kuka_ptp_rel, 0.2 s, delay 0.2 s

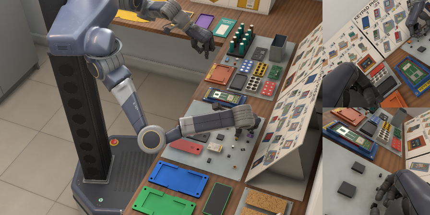R joints 42 55 -59 65 80 -82 -54, 545 -200 770, -12 7 -99, 41 91 1, 5, tips 18 32 107, 18 61 108, 6 43 74, -10 40 66, -21 39 60. L joints 73 49 -93 136 30 -68 29, 410 116 881, 27 -12 -95, -86 42 -30, 0, tips 21 -44 81, 18 -48 124, 6 -44 74, -10 -40 66, -22 -38 59. Torso joints 480. Base. Camera 439 -1351 1992, -11 72 -69, 99 10 -6

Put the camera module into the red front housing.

R: GRIP(0.0)
R: SET_thumb({thumb_x -0.1, thumb_y 5.2, thumb_z 0.0})
R: SET_index({index_x 0.1, index_y -5.2, index_z -0.1})
